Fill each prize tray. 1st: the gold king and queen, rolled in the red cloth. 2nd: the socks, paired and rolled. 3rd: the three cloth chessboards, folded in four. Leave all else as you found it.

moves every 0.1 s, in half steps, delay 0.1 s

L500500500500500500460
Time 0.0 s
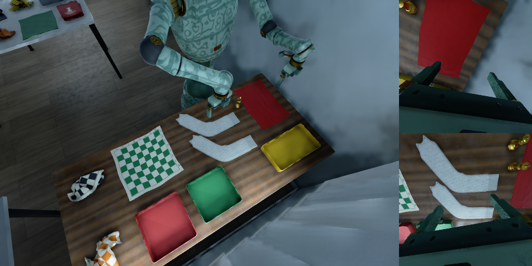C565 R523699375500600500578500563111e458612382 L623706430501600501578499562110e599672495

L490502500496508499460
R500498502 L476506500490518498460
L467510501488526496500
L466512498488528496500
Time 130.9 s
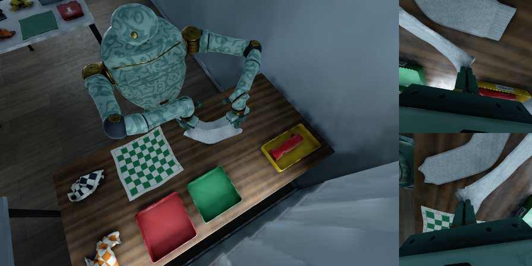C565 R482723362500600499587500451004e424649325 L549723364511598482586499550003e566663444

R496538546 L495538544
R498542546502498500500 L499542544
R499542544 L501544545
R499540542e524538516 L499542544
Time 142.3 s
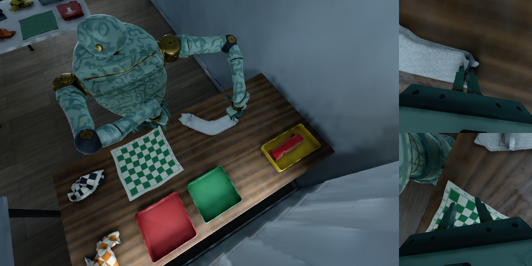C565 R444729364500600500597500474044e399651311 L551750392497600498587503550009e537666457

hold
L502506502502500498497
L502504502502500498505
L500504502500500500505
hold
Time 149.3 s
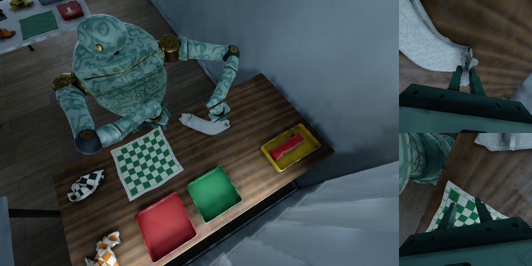C565 R444729364500600500597500474044e399651311 L535735382525596515583471548019e539667444

L522506514483500528500
L524508514483500528500
L522508514486500524500
L515504509489500514500
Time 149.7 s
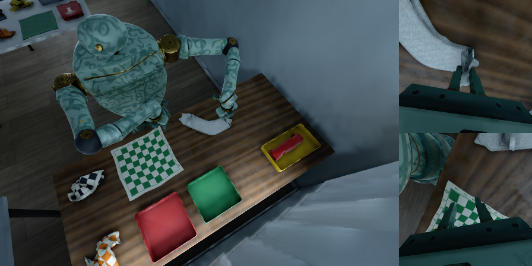C565 R444729364500600500597500474044e399651311 L540736385504600503586495550019e538666455

hold
hold
hold
hold
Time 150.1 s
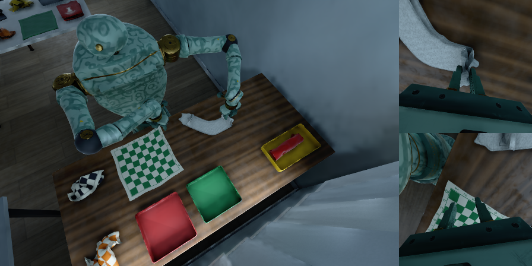C565 R444729364500600500597500474044e399651311 L541737386500600500586500550019e538665456

L500500500500500500495
hold
L500500502500500500496
hold
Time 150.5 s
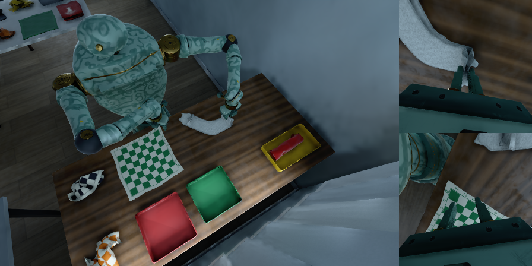C565 R444729364500600500597500474044e399651311 L541737386500600500586500550010e538665456

L498498500500500500497
L498498500
L500498500500500500497
hold
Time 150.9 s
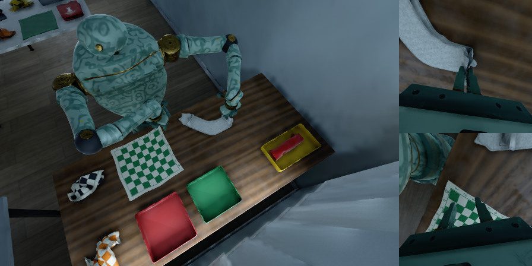C565 R444729364500600500597500474044e399651311 L541737386500600500586500550006e538665456

hold
L498500502500500500505
hold
hold
L500498500
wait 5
L496500499506500489500
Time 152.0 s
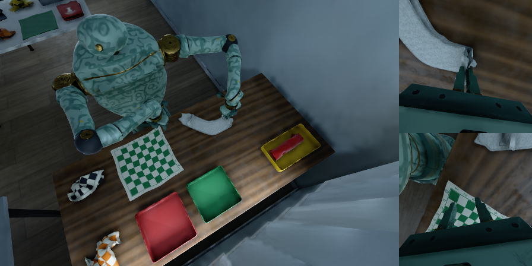C565 R444729364500600500597500474044e399651311 L541737386500600500586500550006e538665456

L494502499514500480500
L492502497516500474500
L492504497515500474500
L494504497515500474500
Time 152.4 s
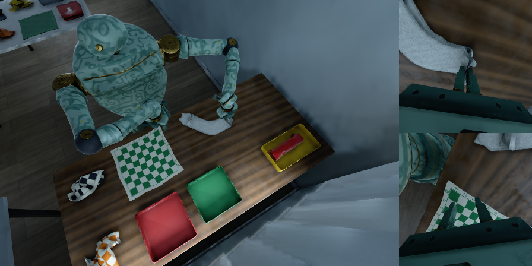C565 R444729364500600500597500474044e399651311 L540737385514599509585483550006e539667452

L494504499516500474500
L492504497516500474500
L492506497514500476500
L494506497514500476500
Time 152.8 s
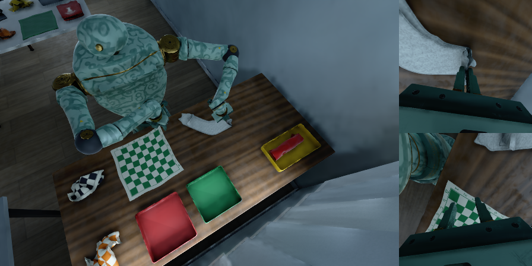C565 R444729364500600500597500474044e399651311 L538739384533593519580462546006e539670443

L494506499515500474500
L494506499515500474500
L494508497516500474500
L494510497516500474500
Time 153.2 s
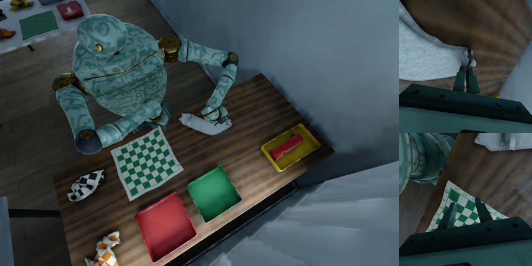C565 R444729364500600500597500474044e399651311 L537740384549582528571443541006e539672433

L492510497515500474500
L492512497514500476500
L494512499514500478500
L496506499509500485500e491494458
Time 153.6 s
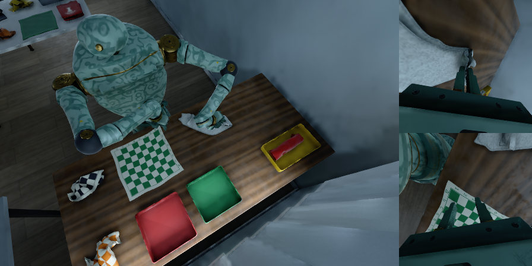C565 R444729364500600500597500474044e399651311 L536743383563568537559427534006e536674420

hold
hold
hold
L502494502500500500540
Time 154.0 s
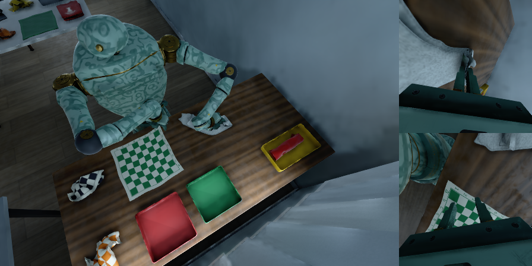C565 R444729364500600500597500474044e399651311 L536743383566564538556424532006e535673414

L505490505
hold
L502496502
L500498500
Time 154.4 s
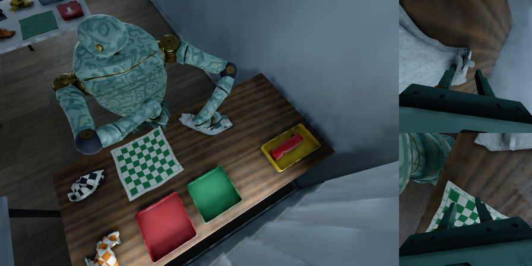C565 R444729364500600500597500474044e399651311 L537742383566564538556424532046e536673415

hold
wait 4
L490490496
L483482491
L480480488
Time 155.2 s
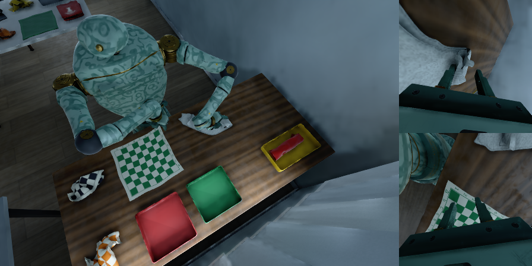C565 R444729364500600500597500474044e399651311 L536741383566564538556424532046e536671414

L479482490e493468468
L480480488
L482480489
L489488494
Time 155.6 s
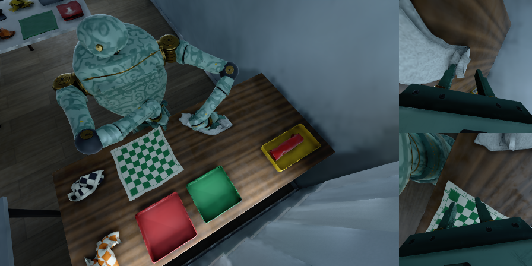C565 R444729364500600500597500474044e399651311 L531737380566564538556424532046e534665408

hold
hold
hold
hold
L503496505494500511495
